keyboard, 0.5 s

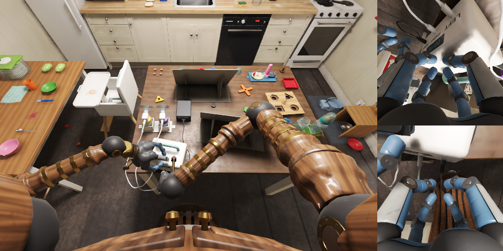R -82 861 201, -9 96 27, 67 26 -69, 31, tips 0 -26 179, 25 0 179, 0 25 179, -25 0 179. L -136 802 311, 52 84 16, -83 46 32, 24, tips 0 21 178, 23 0 178, 0 -23 179, -23 0 179. Base. Head 0 57. Camera 938, 0 84 54, 100 0 0

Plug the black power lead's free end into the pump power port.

R> d27 r29 s7 k2 e3 z29 thumb 0 -13 -1 index 12 0 0 middle 0 12 0 ring -12 0 0 L> a6 r28 w2 e2 j3 z66 thumb 0 22 -6 index 14 0 0 middle 0 -15 0 ring -15 0 0
